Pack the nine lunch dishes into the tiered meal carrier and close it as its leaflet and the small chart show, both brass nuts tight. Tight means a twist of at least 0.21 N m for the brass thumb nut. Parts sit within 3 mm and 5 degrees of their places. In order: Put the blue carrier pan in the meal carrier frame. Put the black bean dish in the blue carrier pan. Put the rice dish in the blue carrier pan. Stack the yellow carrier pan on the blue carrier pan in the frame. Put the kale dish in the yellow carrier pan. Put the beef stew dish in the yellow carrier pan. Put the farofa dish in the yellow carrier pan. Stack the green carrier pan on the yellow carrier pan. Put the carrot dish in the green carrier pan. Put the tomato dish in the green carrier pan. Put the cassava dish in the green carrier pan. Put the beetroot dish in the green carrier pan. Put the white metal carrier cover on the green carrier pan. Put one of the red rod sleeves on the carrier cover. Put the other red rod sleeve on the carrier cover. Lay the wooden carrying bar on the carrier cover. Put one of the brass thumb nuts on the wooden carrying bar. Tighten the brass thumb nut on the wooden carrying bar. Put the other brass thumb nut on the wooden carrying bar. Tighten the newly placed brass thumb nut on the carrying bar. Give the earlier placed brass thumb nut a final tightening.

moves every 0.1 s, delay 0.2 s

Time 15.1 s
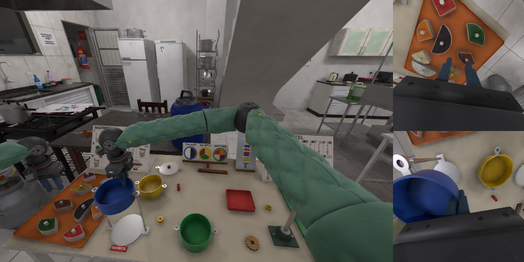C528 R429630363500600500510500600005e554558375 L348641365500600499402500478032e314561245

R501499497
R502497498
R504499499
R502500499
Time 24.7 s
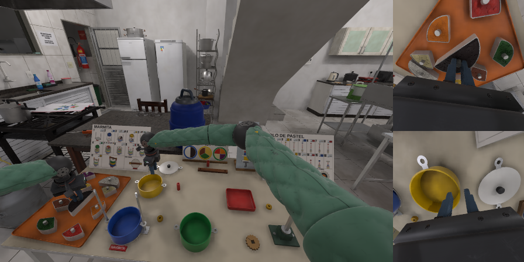C528 R440662418500600500514500599028e557576375 L364653368494599512409500458012e315564250

L519439495500529500500e500483498
L528444492500535500500e501488501
L535447490500540500500e502489505
L541454488499543500500e503489510
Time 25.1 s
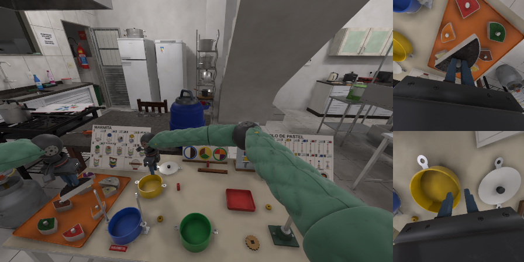C528 R440663418500600500514500599028e557576375 L372627366500599514400500501012e315557246

L546461486499546500500e505488515
L547469485500547500500e506492518
L546475485500546499500e506494519
L547482485500546499500e508495524
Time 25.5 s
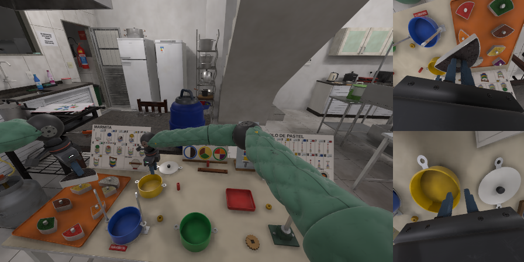C528 R440662418500600500514500599028e557576375 L388612361507599511418500557012e315552248

L548488485500547500500e510497529
L547496485500547500500e511498531
L545503485499546500500e511502532
L545510485500546500500e513507535
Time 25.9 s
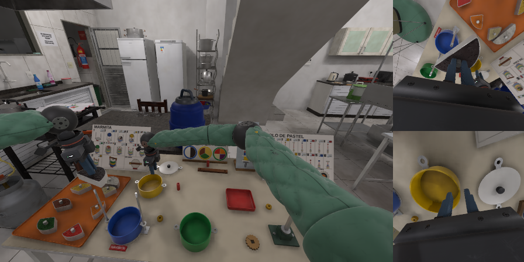C528 R440662418500600500514500599028e556576375 L410606354514599502484500599012e319549259

L543519486500546500500e515509537
L536532487500542500500e514515534
L529544489500538499500e514520531
L519551493500529499500e512524525
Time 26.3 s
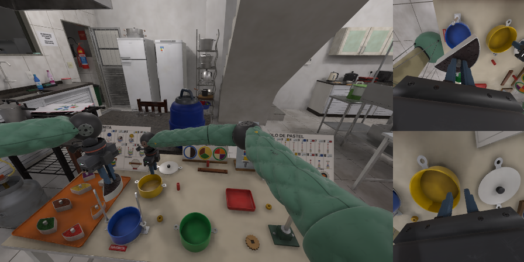C528 R440662418500600500514500599028e556576375 L426612349512599494543500590012e323550269

L510554496500520500500e508528519
L505554497500514500500e506528514
L502552497501511500500e506525512
L501543498501508500500e505524508
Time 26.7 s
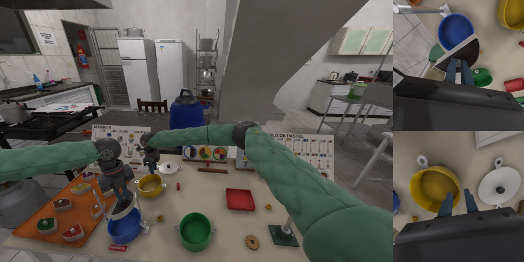C528 R440663418500600500514500599028e556576375 L433640346509599488577500564012e328563280

R501496500 L501529500500505500500e504517507
L501518499e504512506
L501509499e502507504
L501501500
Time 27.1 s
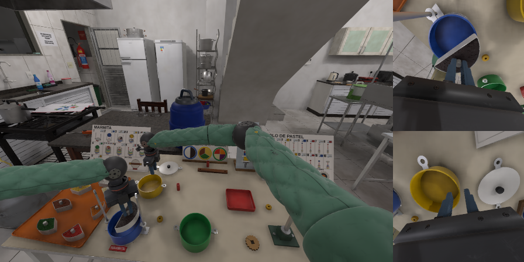C528 R440663418500600500514500599028e556576375 L433654346508599488582500557012e329569282

L501498499
hold
hold
hold
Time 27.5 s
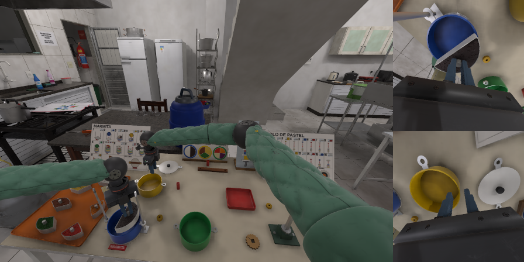C528 R440661418500600500514500599028e556575375 L433654346508599488582500557012e329568282

hold
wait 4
L501504499501501501500
L501510499
L501517499
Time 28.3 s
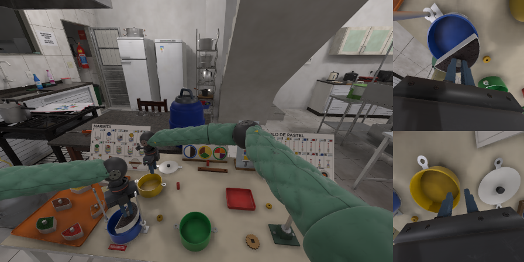C528 R440661418500600500514500599028e556575375 L433654346508599488582500557012e329568282

L502523499
L502524499
L501520499
L501512499
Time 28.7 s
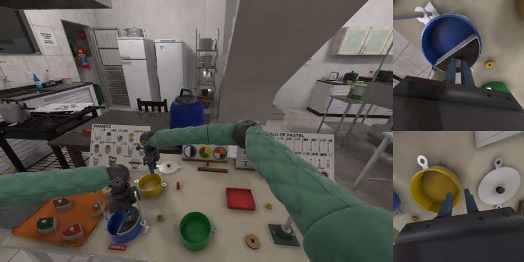C528 R440661418500600500514500599028e556575375 L433664346507599488583500556012e330573284

L501505499e503504504
L501500499e502499504
L501499499500500500510e503502504
Le502503503
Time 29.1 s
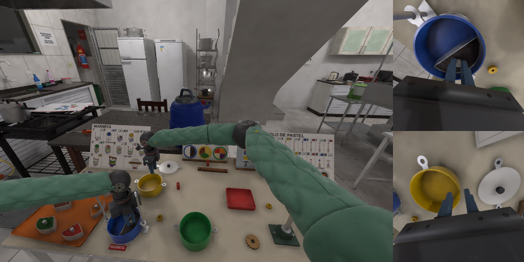C528 R440661418500600500514500599028e556575375 L433669346508599489583500556012e330575284

hold
hold
hold
hold
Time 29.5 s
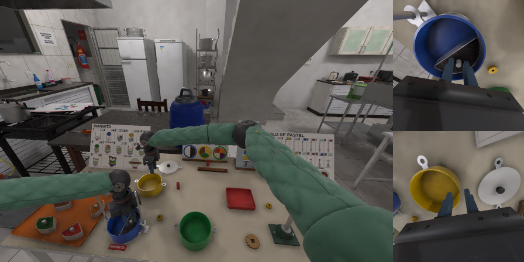C528 R440661418500600500514500599028e556575375 L433668346508599489583500556022e330574284

L501491499
L501483500501500500510
L499477504501498500500
L495475511500494500500
L487480526500486500500
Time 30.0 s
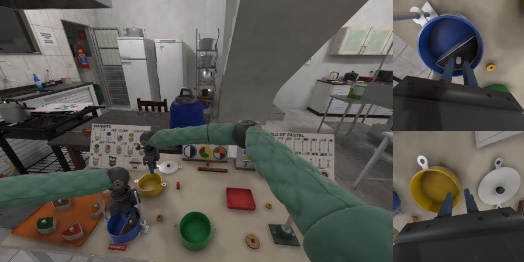C528 R440661418500600500514500599028e556575375 L433663346508599489582500557028e329572283

L479489539499478500500e504497506
L474494549499473500500e505500508
L471494554500470501500e506501510
L467496553501469501500e507502511
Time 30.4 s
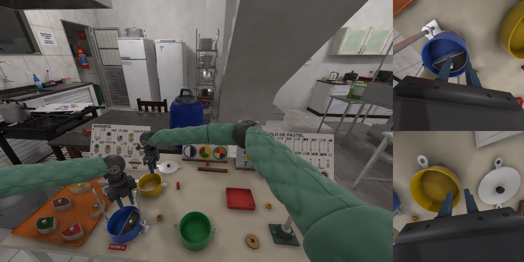C528 R440661418500600500514500599028e556575375 L426657360510599491565500576032e329570283

L464497551501469500500e506505509
L460497549501468500500e506505509
L457500545501468500500e506506509
L454503542500469500500e507508510
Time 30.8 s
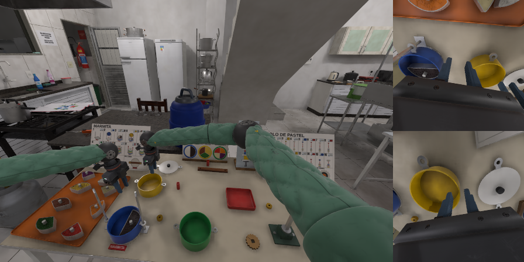C528 R440661418500600500514500599028e556575375 L410656383514599496524501597032e331570285

L452503539500470501500e508509511
L451504537501470501500e508509511
L453505533501472501500e509509513
L465506524501478501500e509508512
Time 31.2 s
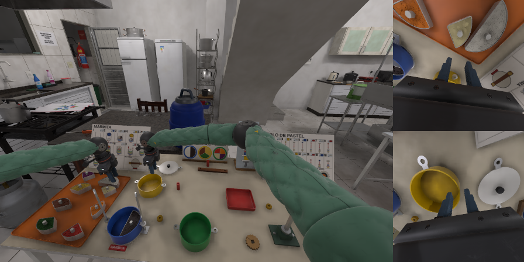C528 R440662418500600500514500599028e556575375 L387659403514599503471501596032e332572287

L477505516501485501500e509508512
L488505508501492501500
L497504502500496500500
L501501500500499500500
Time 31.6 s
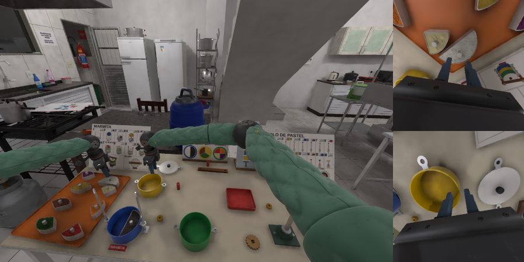C528 R440661418500600500514500599028e557575375 L375662411512599507449500586032e334573289

hold
hold
hold
L501504497
L502510496500501500500
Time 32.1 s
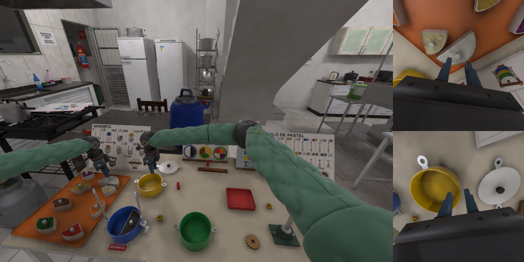C528 R440661418500600500514500599028e557575375 L375663411512599507448501585032e334573289

L502515497
L502515498501501501500
L501512498
L501505499500500500468
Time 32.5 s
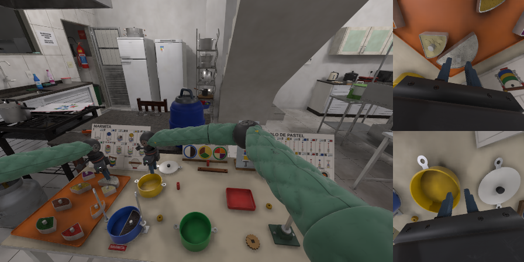C528 R440661418500600500514500599028e557575375 L375668411512599507449501586032e334577289

L501501499
hold
hold
hold
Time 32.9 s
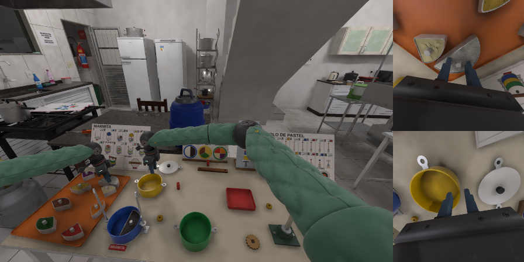C528 R440661418500600500514500599028e557575375 L375671410512599507449500586024e334578289

hold
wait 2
L501490500e506498509
L501482499
L502468499
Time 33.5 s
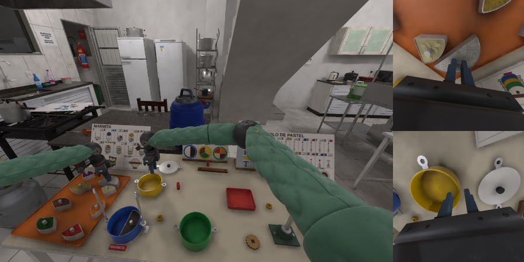C528 R440661418500600500514500599028e557575375 L375670410512599507449500586012e334576289

L503456497500498500500
L509448488500492500500e496482495
L515446479500485500500e493478491
L520448473500481500500e492479487
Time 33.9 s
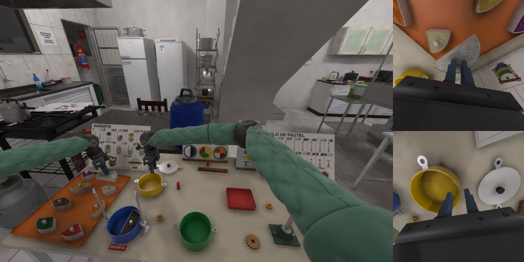C528 R440661418500600500514500599028e557575375 L376656409512599507447500585012e333572287

L523451469499478500500
L524451467499476500500
L525453466499476500500
L526454466500476499500e495482488
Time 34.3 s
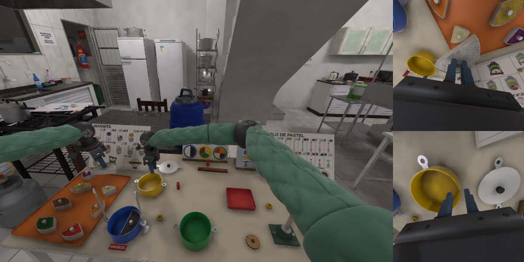C528 R440661418500600500514500599028e557575375 L384634398509599511424499565012e327561279

L526456465499474499500
L528460461499472500500
L531467458499470500500
L534473454499467500500e499486494
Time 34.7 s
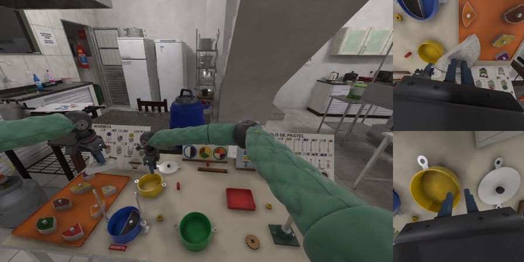C528 R440661418500600500514500599028e557575375 L395616383504599514405500531012e323552270

L534480453500466500500e501489498
L534487452500466500500e501492500
L533493454499468499500e503493504
L527506461499473499500e504499507
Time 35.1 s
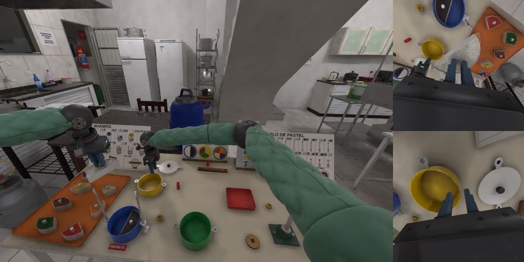C528 R440661418500600500514500599028e556575375 L409605363497599515402500482012e322546266

L520521472499480500500
L512537484499488500500
L505550493500494500500
L502555498e501525510
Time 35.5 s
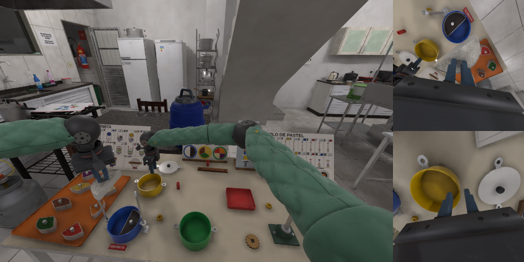C528 R440661419500600500514500599028e556575375 L419611349492599512415500448012e322544267

L502553499500499500500e502523511
L502552498500499500500e504524512
L502550498e504526511
L501540499e503520509
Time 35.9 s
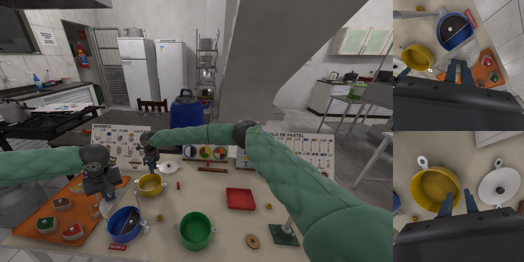C528 R440661418500600500514500599028e556575375 L419635348492599511417500444012e323554270

L501528499500499500500
L501516498
L501509498
L501501500
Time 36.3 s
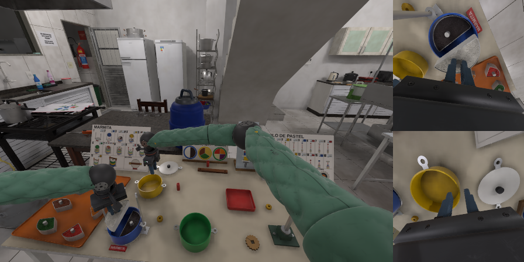C528 R440662418500600500514500599028e556576375 L419654347492599511418500443012e324563273

hold
hold
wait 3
R502503499500501500500 L503503498501500500500
R502510500 L504509498
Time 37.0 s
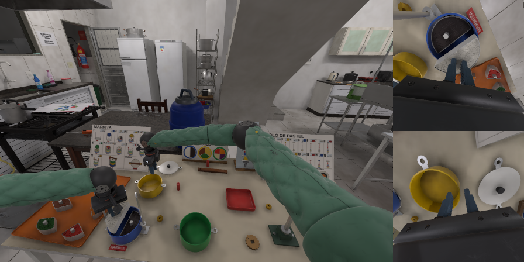C528 R440662418500600500514500599028e556576375 L419655348492599511418500443012e324565273

R502519500 L503517498
R502526500 L501523499
R502525499 L500523500
R501519499 L501520499e504510507
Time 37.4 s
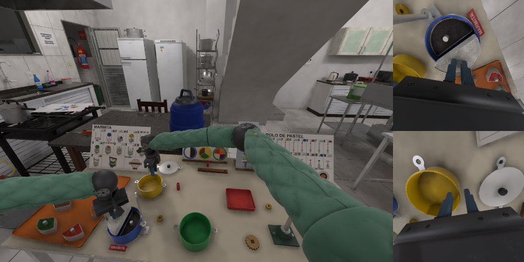C528 R440667419500600500515500599028e555579375 L420660347492599512418500443012e324568274

R501510499 L501512498
R501505498500501500472 L501506498
L501501499
hold
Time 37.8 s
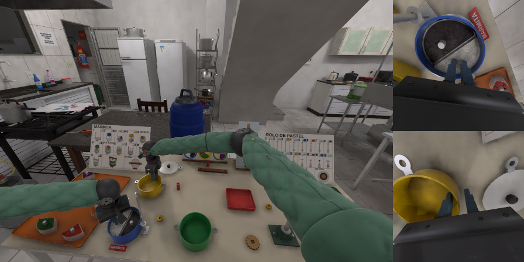C528 R441677418500600499515501599028e554584374 L420669347492599512418500443012e325572275

hold
hold
R501499499
L501499500500500500510
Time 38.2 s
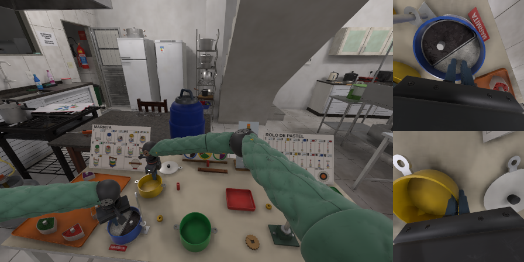C528 R440677419500600500516500599005e554584374 L420670347492599512418500443012e325572276

hold
L501499499
hold
L501498499
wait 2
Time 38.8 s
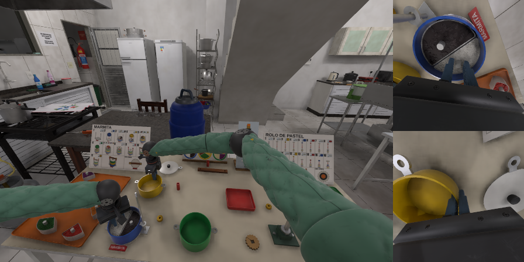C528 R440677419500600500516500599005e554584374 L420670347493599512418500443022e325572276

hold
L501491499
L501482499
L501471499
R501498499 L502460499e498482498
R501492499 L502447500e499476497
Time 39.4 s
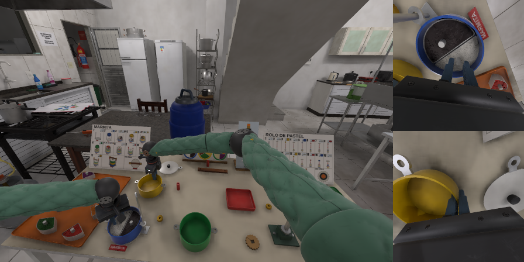C528 R440677419500600500516500599005e554584374 L420666347492599512418501443022e325571275

R501484498 L501438500e497474494
R499470493500499500500 L501434499e499474494
R498458487 L500435499e499474494
R497450480 L496439499e498477491
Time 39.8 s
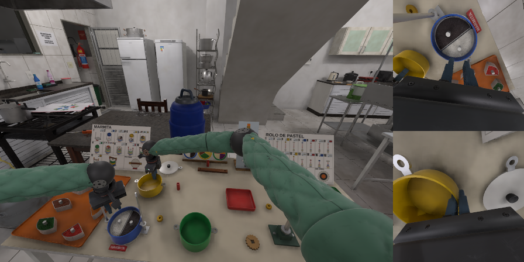C528 R440675418500600500516500599005e555583374 L420646347493599512418501443022e323561271

R496444476 L488445499499499500510
R495446473 L472463499499498500500
R494445473499499500500 L458480499499497499500
R494445473 L446496499498497499500e486509463
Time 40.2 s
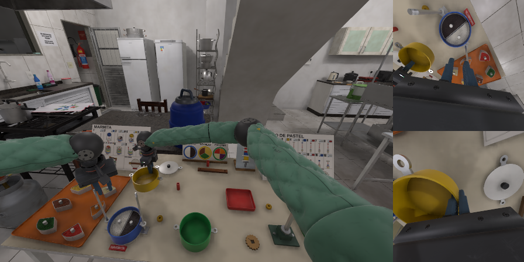C528 R438651409500600501515499599005e558568376 L415617347493599512418501443032e319549261

R494445473 L440507500498497499500e487509462
R495447470 L440514499498496500500
R494450465499499500500 L442519499499496500500
R493462457e490481498 L446524500499497499500
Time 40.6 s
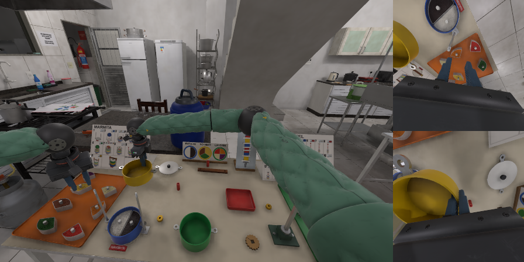C528 R436632399500600500514500599005e560559376 L394616347494599509420501439032e315552247

R490472449499499500500 L446529500499497499500
R489484449500498500500 L449532499499497500500
R490492451 L451536499499497500500
R493498461499499500500 L451538500499497500500e499508493
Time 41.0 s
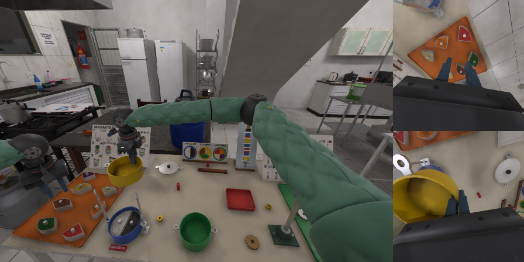C528 R432615381500600500512500599005e559549375 L369627348496600507424501435032e312559233

R496501476 L454538500499497500500
R499503488 L461540500498495499500
R501503495 L469544499498494498500
L482538499498494498500
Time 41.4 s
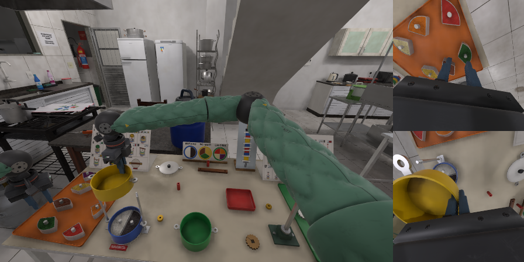C528 R429614364500600500511500599005e555548375 L345646348497600504427500431032e311564227

L493529498498495499500
L500517499499496499500
L502507499
L502501499
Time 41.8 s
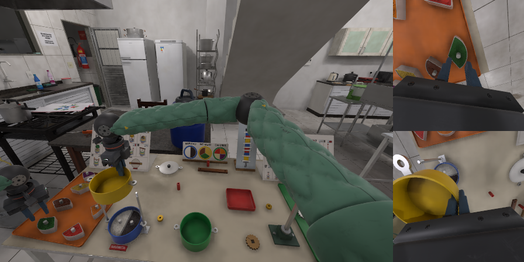C528 R429615364500600500511500599005e555548375 L338662347500600500433500425032e312567229

hold
hold
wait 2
R502499499
hold
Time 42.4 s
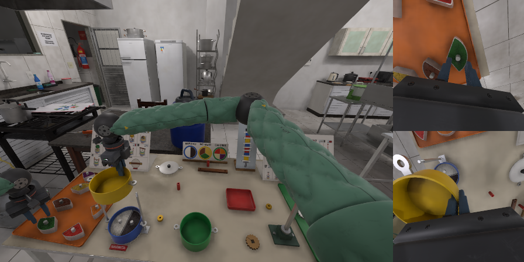C528 R429615364500600500511500599005e554548375 L338664347500600500434500425032e311568230

hold
L501498500
hold
hold
hold
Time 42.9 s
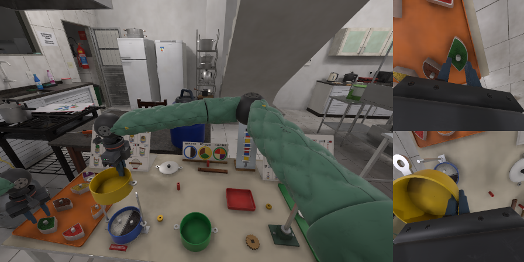C528 R429616364500600500511500599005e555548375 L338664348500600500434500425032e311568230

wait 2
R501503499
R501510499
R501517498499499501500
R501521498
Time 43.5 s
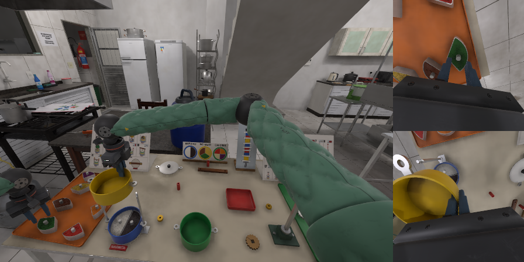C528 R429617364500600500511500599005e554549375 L338664348500600500434500425032e311568230

R501517498
R501510498
R502505498500500500500
R502502499
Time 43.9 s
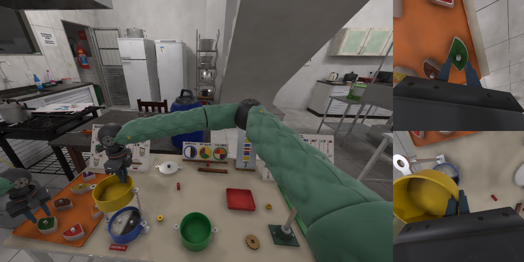C528 R428626363500600499510501600005e554554375 L338664348500600500434500425032e311568230

hold
R500499500
R500499499
R500499497
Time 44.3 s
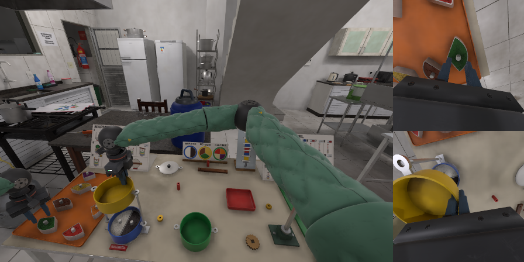C528 R428627363500600500510500600005e554555376 L338664348500600500434500425032e311568230

R502498498
R503498499
R502500499
R501501499
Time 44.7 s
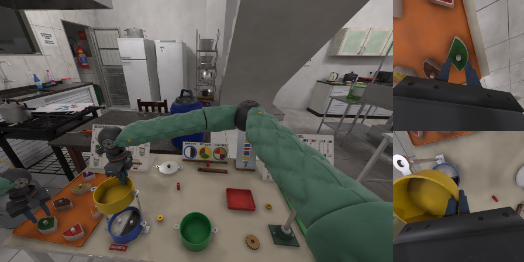C528 R429628363500600500510500600005e554555375 L338664348500600500434500425032e311568230

hold
Re494502500
hold
hold
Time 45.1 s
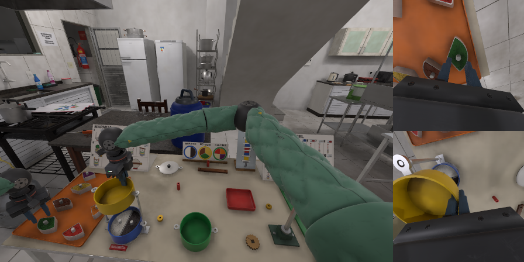C528 R429629363500600500510500600005e554556375 L338665348500600500434500425032e312568230

R501502499
R501503499
R501504499
R501504499
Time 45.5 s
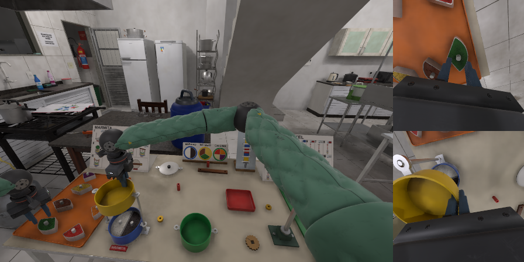C528 R429631363500600500510500600005e554557376 L338665348500600500434500425032e311568230

R502503499
R503501499
R501499499
R499499500
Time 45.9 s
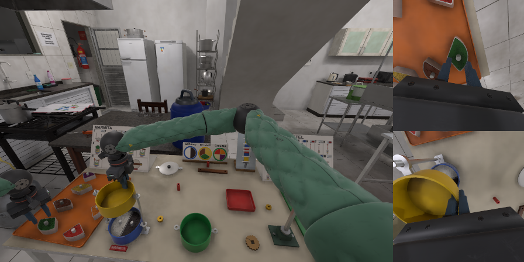C528 R429633363500600500510500600005e554558376 L338665348500600500434500425032e312568230

R500498498
R502498496
R503498499
R502499501
